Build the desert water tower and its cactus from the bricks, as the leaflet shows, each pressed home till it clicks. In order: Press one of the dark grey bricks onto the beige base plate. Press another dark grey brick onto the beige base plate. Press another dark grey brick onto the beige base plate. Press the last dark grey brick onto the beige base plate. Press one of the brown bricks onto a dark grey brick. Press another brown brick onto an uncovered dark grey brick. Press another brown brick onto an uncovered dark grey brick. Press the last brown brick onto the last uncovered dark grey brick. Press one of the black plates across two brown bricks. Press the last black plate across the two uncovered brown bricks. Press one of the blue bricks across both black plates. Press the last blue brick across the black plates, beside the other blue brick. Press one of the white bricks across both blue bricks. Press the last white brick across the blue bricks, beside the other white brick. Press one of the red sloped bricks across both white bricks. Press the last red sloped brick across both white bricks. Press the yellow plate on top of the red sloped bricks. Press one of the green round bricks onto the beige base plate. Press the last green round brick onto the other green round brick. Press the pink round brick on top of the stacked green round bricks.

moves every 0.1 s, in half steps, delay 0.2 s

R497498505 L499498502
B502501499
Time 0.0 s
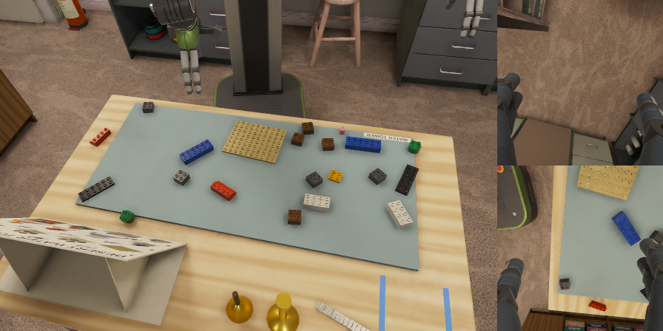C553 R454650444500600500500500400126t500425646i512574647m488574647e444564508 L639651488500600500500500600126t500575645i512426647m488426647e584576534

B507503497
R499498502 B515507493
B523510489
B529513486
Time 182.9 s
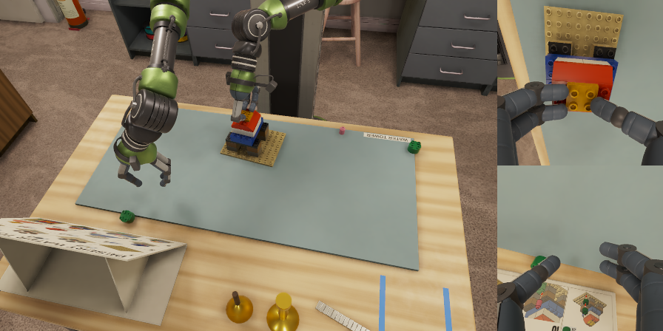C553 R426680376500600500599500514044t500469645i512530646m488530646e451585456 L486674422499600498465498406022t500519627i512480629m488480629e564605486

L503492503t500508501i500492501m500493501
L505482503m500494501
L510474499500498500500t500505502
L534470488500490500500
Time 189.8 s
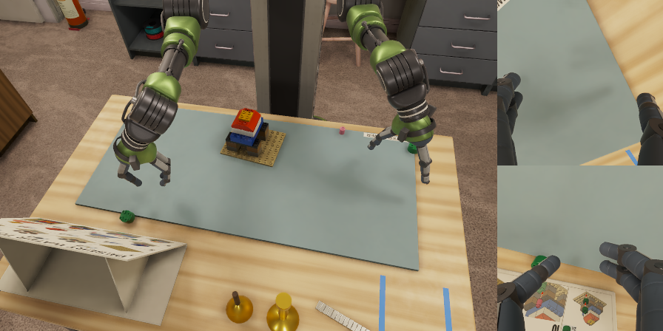C553 R426679376500600500599500514044t500469645i512530646m488530646e452621465 L580679385500600499563499422126t500576646i512426647m488426647e565635485

Re498550494 Le502554485
Re498550492 Le501554483
Re500550492 Le501554481
Re499548490 Le501554481
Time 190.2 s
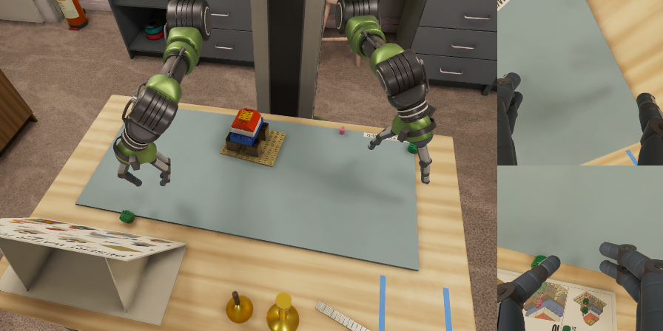C553 R426679376500600500599500514044t500469645i512530646m488530646e452628465 L580679385500600499563499422126t500576646i512426647m488426647e565641483

Re499548490 Le502552479
Re498546488 Le501552477
Re498546488 Le501552477
Re498544486 Le501552475
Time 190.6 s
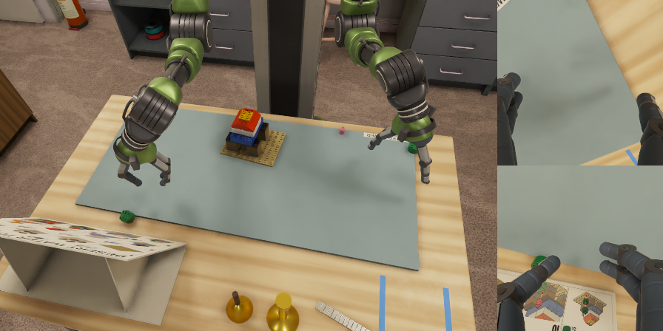C553 R426679376500600500599500514044t500469645i512530646m488530646e452637464 L580679385500600499563499422126t500576646i512426647m488426647e565650481

Re498544486 Le500552473
Re497544484 Le502552470
Re497544484 Le502552470
Re497544484 Le501550468
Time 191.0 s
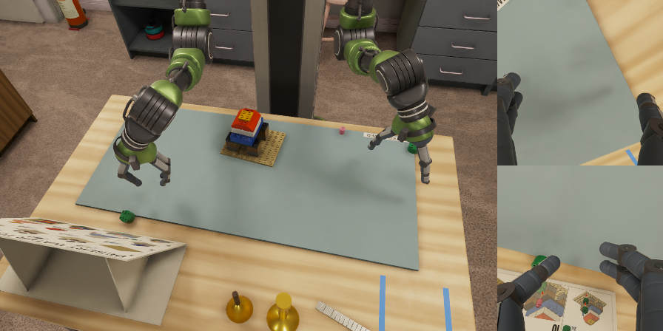C553 R426679376500600500599500514044t500469645i512530646m488530646e452645462 L580679385500600499563499422126t500576646i512426647m488426647e565659477

Re497542482 Le502550466
Re499542482 Le502550466
Re498542480 Le502548464
Re498540480 Le501548462
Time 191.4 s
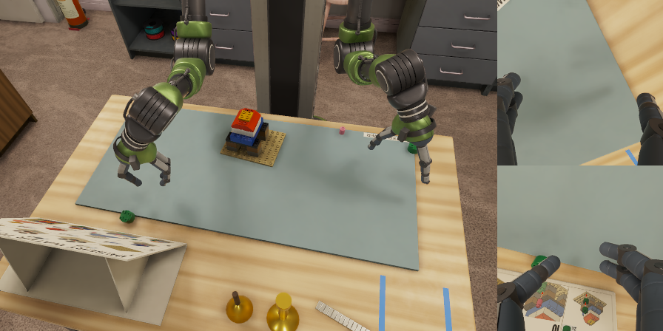C553 R426679376500600500599500514044t500469645i512530646m488530646e452652460 L580679385500600499563499422126t500576646i512426647m488426647e565668473

Re498538480 Le502544464
Re497532482 Le502540466
R499500502e497528484 L501500502e501534468
Re497524484 Le502530472
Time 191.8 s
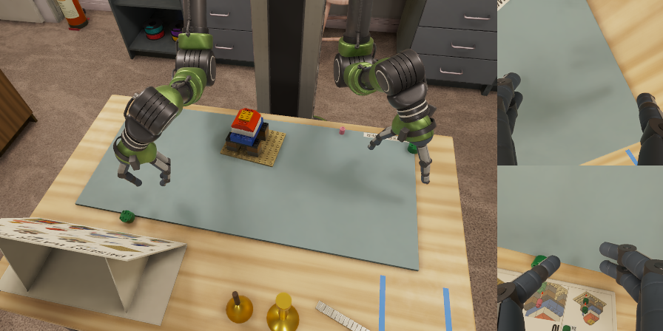C553 R426679376500600500599500514044t500469645i512530646m488530646e452659457 L580679385500600499563499422126t500576646i512426647m488426647e565676467

Re498522486 Le501526475
Re498518488 L499500502e501522477
R501500502e498516488 Le500520479
Re499514490 Le501518481
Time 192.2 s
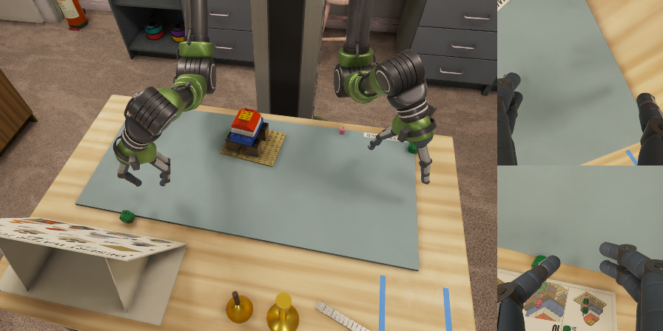C553 R426679376500600500599500514044t500469645i512530646m488530646e451664455 L580680385500600499563499422126t500576646i512426647m488426647e566681463

hold
Re500508492 Le500512485
L501500502
hold
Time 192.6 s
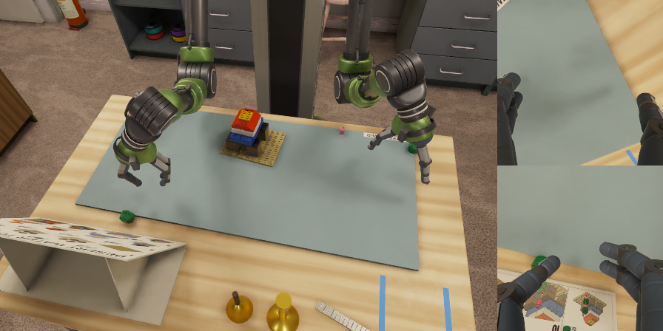C553 R426679376500600500599500514044t500469645i512530646m488530646e451667453 L580679385500600499563499422126t500576646i512426647m488426647e566685459

hold
hold
R487506491506502498500
R470512478511502495500
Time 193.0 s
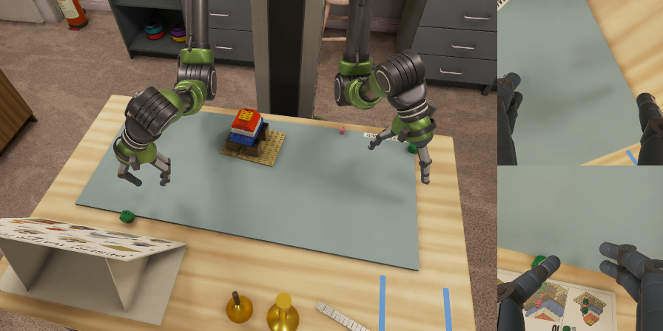C553 R426679376500600500599500514044t500469645i512530646m488530646e451668453 L580680385500600499563499422126t500576646i512426647m488426647e566686459

R444522452522500491500
R424528435532500488500
R419532430536500487500
R423532438532500488500
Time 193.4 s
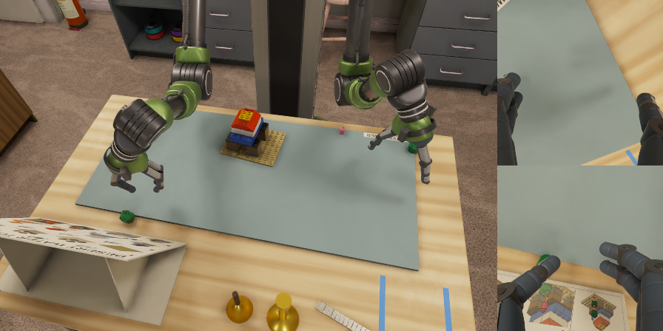C553 R421682371503600509599496514044t500469645i512530646m488530646e449663449 L580680385500600499563499422126t500576646i512426647m488426647e566686459

R443526455522500491500
R460520472515500493500
R480512487
hold
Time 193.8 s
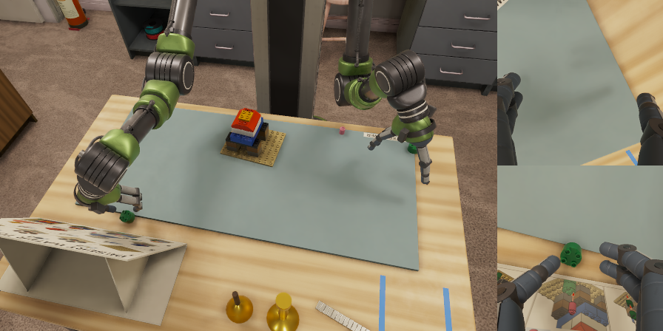C553 R408688361510596528598486512044t500469645i512530646m488530646e439640432 L580680385500600500563499422126t500576646i512426647m488426647e566686459

hold
hold
hold
R499500504499500498500
R500504506501502498500
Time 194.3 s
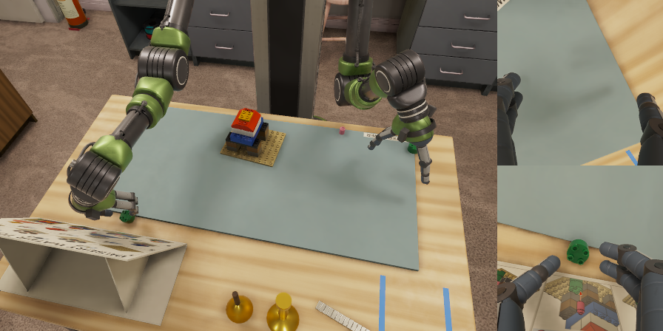C553 R407689360511595529598485512044t500469645i512530646m488530646e438637431 L580680385500600500563499422126t500576646i512426647m488426647e566686459

R500522506
R499542504t500503500i500497500m500497500
R499546504t500504500i500496500m500496500
R501536502
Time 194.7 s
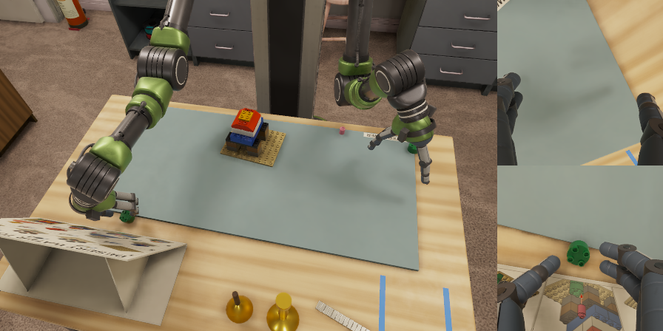C553 R407691361512595529598484511044t500469645i512530646m488530646e438637431 L580680385500600500563499422126t500576646i512426647m488426647e566686459

R501520502t500504501i500496501m500496501
Rt500504501i500496501m500496501
Rt500504500i500496500m500496500
R501496504t500505500i500495500m500495500
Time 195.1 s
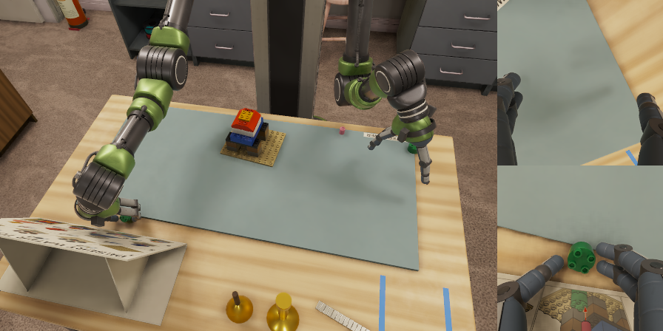C553 R407697361512595529598484511034t500474646i512525647m488525647e438636431 L580680385500600500563499422126t500576646i512426647m488426647e566686459

R501484504t500506500i500494500m500494500
R501468504
R501446504t500500499i500499500m500498500
R504434505t500513495i500490496m500490496
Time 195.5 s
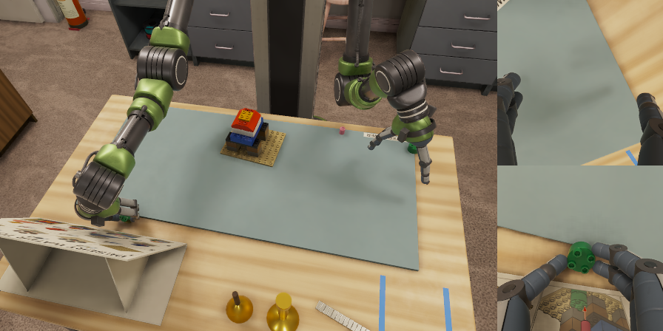C553 R407695361512595529598484511026t500478646i512521647m488520647e438637431 L580680385500600500563499422126t500576646i512426647m488426647e566686459

R523436514498500501500t500526488i500480492m500481492
R547448525496498501500t500534482i500473488m500474488
R565462535494498502500
R570472538494498502500i500473488m500474488
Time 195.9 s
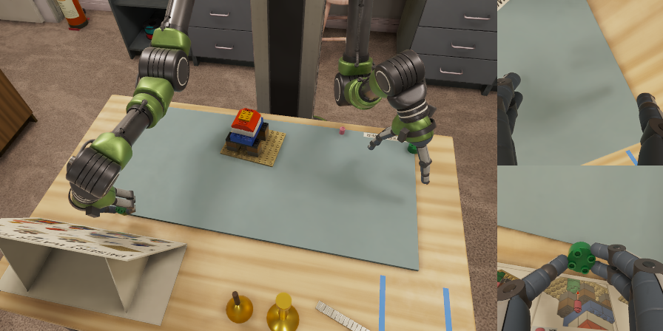C553 R409686362512595528598484511022t500480645i512520647m488519646e438638431 L580680385500600500563499422126t500576646i512426647m488426647e566686459

R557482531494500502500t500530484
R542490523
R523494514
hold
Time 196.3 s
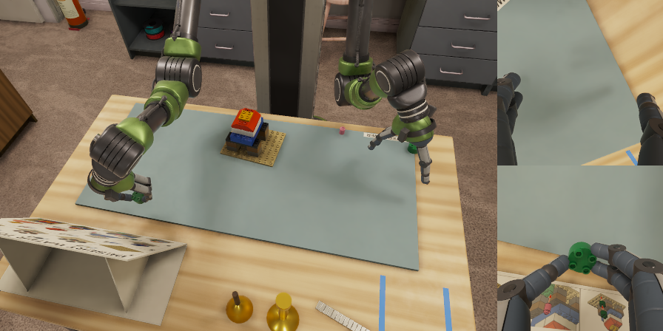C553 R419681367510596525598486512021t500481644i512520646m488519646e444649437 L580680385500600500563500422126t500576646i512426647m488426647e566686459

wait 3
R501500502
hold
L499500502
Re500488500 Le498490507
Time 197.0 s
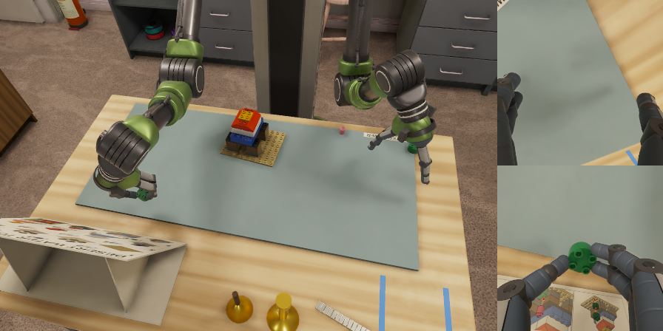C553 R421681368510596525598486512021t500481644i512520646m488519646e446651438 L580680385500600500563499422126t500576646i512426647m488426647e566686459

Re501482502 Le498484513
Re501476504 Le499476519
Re501474504 Le498474521
Re502472506 L501500502500500500500e499470523
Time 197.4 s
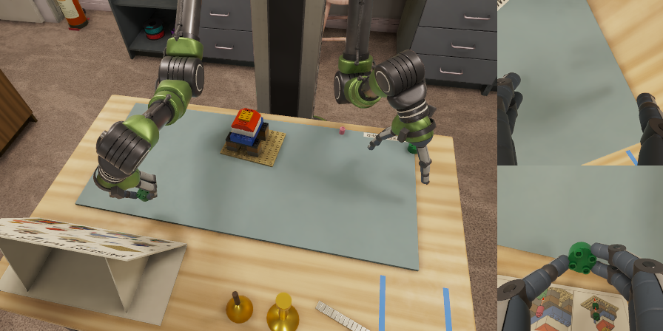C553 R421681368510596525598486512021t500481644i512520646m488519646e446650438 L580680385500600500563499422126t500576646i512426647m488426647e566685460

Re502468506 Le498466528
Re502464506 Le498462530
Re502460506 Le499458532
Re502458506 Le497456532
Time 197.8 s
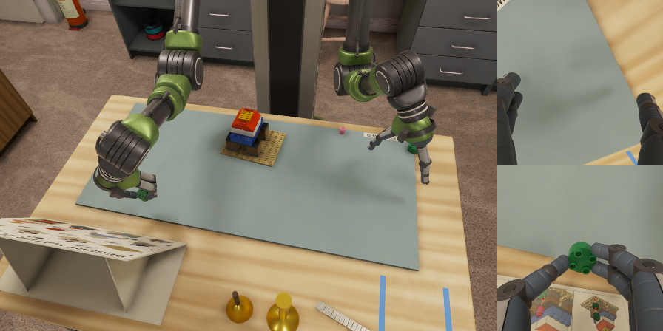C553 R421681368510596525598486512021t500481644i512520646m488519646e446644439 L580680385500600500563500422126t500576646i512426647m488426647e565678466

Re502456506 Le497454532
R501500502e501454504 Le498452530
Re501452504 Le498452530
Re501450504 Le498450528
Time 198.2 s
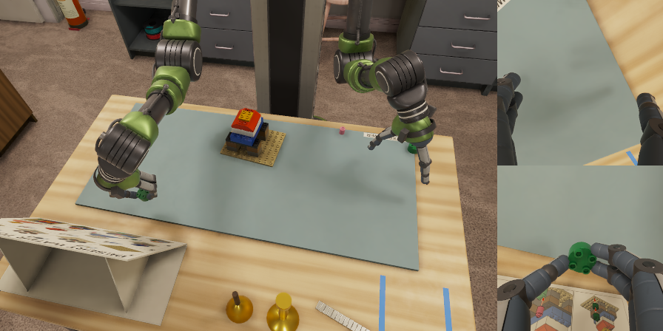C553 R421681368510596525598486512021t500481644i512520646m488519646e446639440 L580680385500600500563500422126t500576646i512426647m488426647e565673470

R499500502e501448502 Le497450526
Re501448502 Le499450525
Re500446500 Le499450523
Re499444498 Le498448521
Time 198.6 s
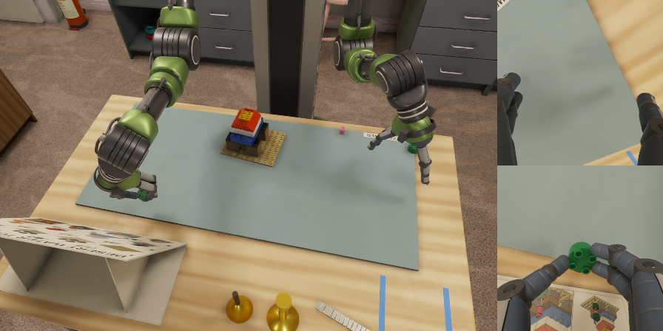C553 R421681368510596525598486512021t500481644i512520646m488519646e446631441 L580680385500600500563500422126t500576646i512426647m488426647e565665475

Re499442496 Le499448519
Rt500529485i500472487e501440496 Le499448517
Re500440494 Le499448517
R501496502e500438492 Le498448515
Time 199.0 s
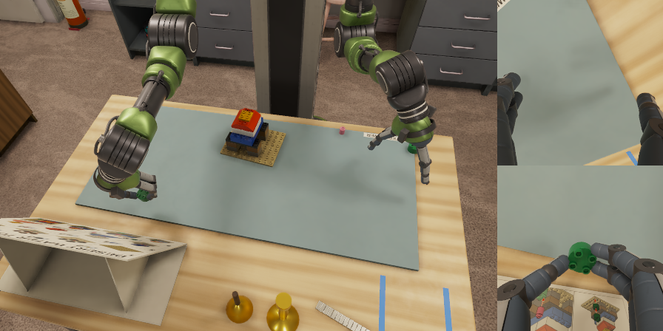C553 R421682368510596525598486512021t500481644i512520646m488519646e446620441 L580680385500600500563500422126t500576646i512426647m488426647e565654480

Re499434490 Le500448513
Re498438488 Le499454511
Re498446488 Le500460506
Re499456490 L499498502e499470504
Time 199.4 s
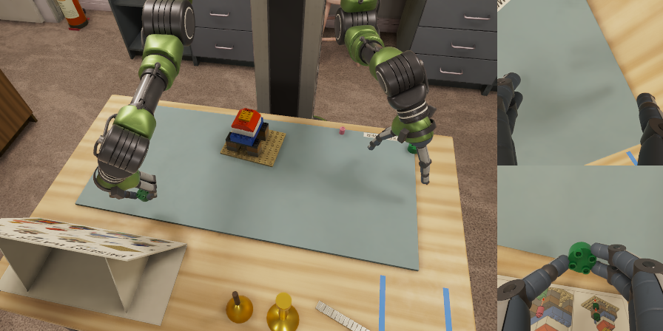C553 R421681368510596525598486512021t500481644i512520646m488519646e446613441 L580680385500600500563500422126t500576646i512426647m488426647e565648482

Re499464490 Le501476502
hold
Re500478492 L501496502e500486500
hold
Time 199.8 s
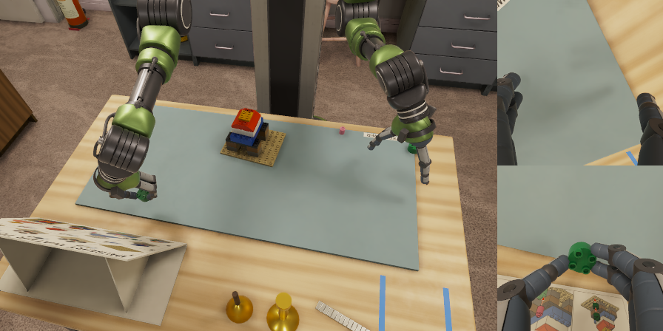C553 R421681367510596525598486512021t500481644i512520646m488519646e446604439 L580680385500600500563500422126t500576646i512426647m488426647e565641483

hold
hold
hold
R516494510498500501500 L510500512500490500500t500492500i500507500m500508500
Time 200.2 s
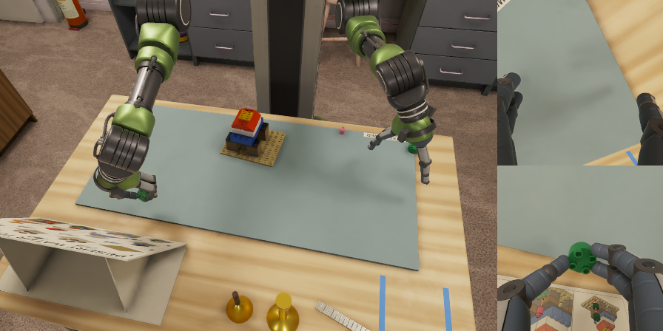C553 R421681367510596525598486512021t500481644i512520646m488519646e446603439 L580680385500600500563500422126t500576646i512426647m488426647e565640484

R535494519496500501500t500529486m500473487 L520502525500478500500t500488500i500512500m500512500
R567492536494500502500 L542508550500458500500i500511500m500511500
R594490549492500502500 L561512570500440500500t500490499i500510499m500510499
R616488559490500503500 L574518586500426500500t500490499i500510499m500510499
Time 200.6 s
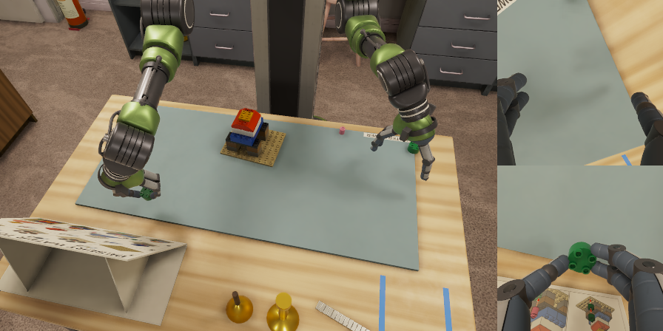C553 R425681369510597523598487512021t500481644i512520646m488519646e447606441 L582680387500600500569500427114t500567646i512435647m488435647e565640484

R626486565490500503500 L577520590500420500500t500489500i500511500m500511500
R628488566490500501500 L571520583500426500500t500488500i500512500m500512500
R628490564490500501500 L561518571501436498500t500488500i500513500m500512500
R628492564490500501500 L545516553501452498500t500488500i500512500m500512500
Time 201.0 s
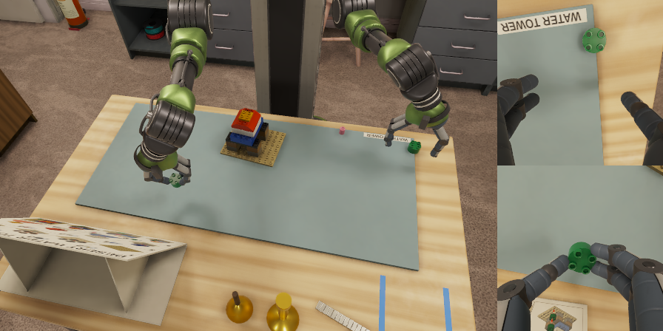C553 R444679378508598518599490513021t500481644i512520646m488519646e456620455 L594683400499600500592500461090t500555646i512447647m488447647e564640491

R628492564490500501500 L530512537502468499500t500488500i500512500m500512500
R628494564490500501500 L515508521t500488500i500512500m500512500
R628496564490500501500 L507502510500492500500t500492500i500506500m500506500
R628502564490500503500 L501500504t500491498i500507499m500507499
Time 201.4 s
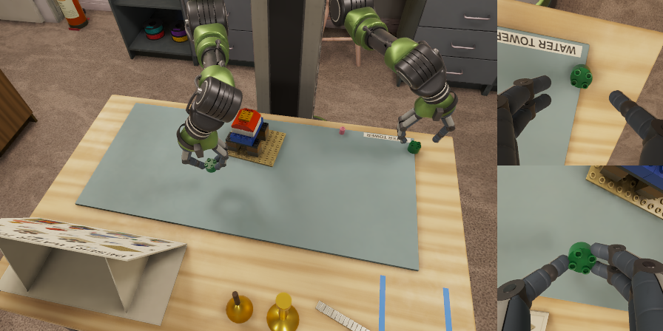C553 R465678388507599511599492514021t500481644i512520646m488519646e464628468 L601686409500600500599500487062t500540646i512461647m488461647e562640494

R625508563490500503500 Lt500497500i500503500m500503500
R618518559490500501500 Lt500491498i500507499m500507499
R605530552492500500500 Lt500480495i500516497m500516497
R576548538 Lt500496500i500503500m500503500
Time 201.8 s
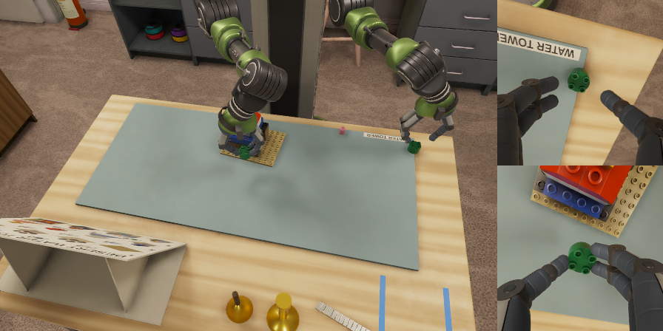C553 R489679399505600504599495514021t500481644i512520646m488519646e472632478 L602687409500600500599500489045t500531645i512469646m488469646e562640494

R545558524498500499500 Lt500506502i500497501m500497501
R518556511
R506544507
hold
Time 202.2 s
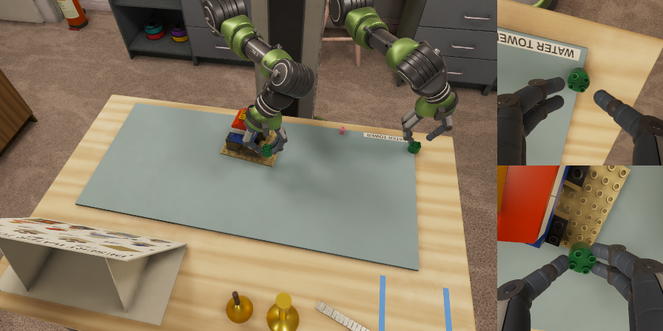C553 R500688403504600502599495514021t500481644i512520646m488519646e474633481 L602687409500600500599500489040t500529645i512472646m488472646e562640494

R499510502
hold
hold
hold
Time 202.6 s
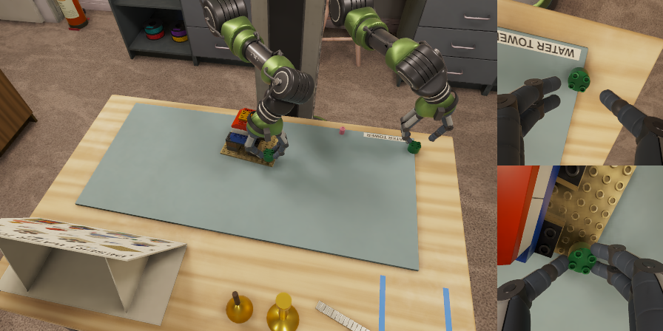C553 R500691404505600502599495514021t500481644i512520646m488519646e474633482 L602687409500600500599500489044t500531646i512470647m488470647e562640494

hold
hold
R496498501
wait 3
R501502502 L499508502
R501506502499500498500 L497520505500498500500
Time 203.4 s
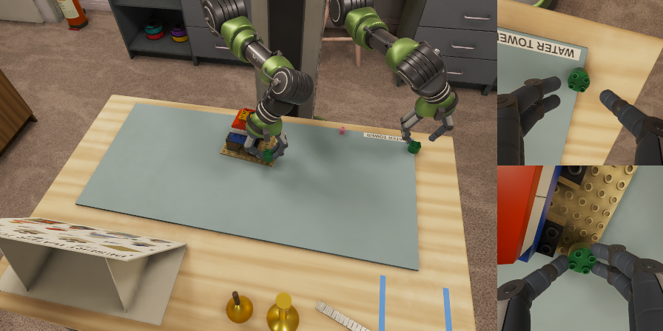C553 R499691403505600502599495514021t500481644i512520646m488519646e474633482 L602687409500600500599500489044t500531646i512470647m488470647e562640494

R501510502 L497536505
R501510502 L499544504t500495500i500504500m500504500
R501508504 L499540502i500505500m500505500
L499528502t500495500
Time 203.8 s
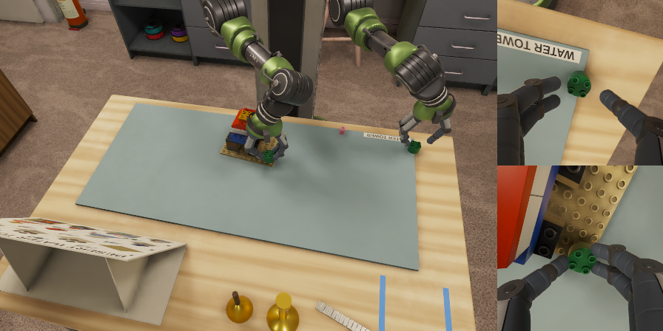C553 R500693403506600502599494514021t500481644i512520646m488519646e474633482 L602692410500600500599500490043t500531646i512471647m488471647e562640495

R501500502t500528487i500471486m500473487 L498516501t500495500i500505500m500505500
R499500498 L498506501499500498500t500495500i500505500m500505500
R498500499 Lt500495500i500505500m500505500
R495500497 L499498502t500495500i500505500m500505500
